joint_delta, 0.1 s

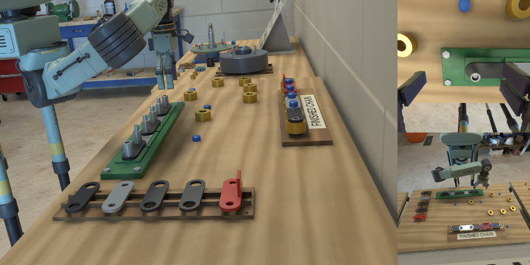R joints 35 108 -65 126 -60 98 92, 503 190 89, 0 0 -100, 11 -99 0, 108. Torso joints 581. Base. Camera 933 -1032 380, -26 90 -33, 96 25 -9

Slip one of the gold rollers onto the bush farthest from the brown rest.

R405510443442465476522500 B500500500
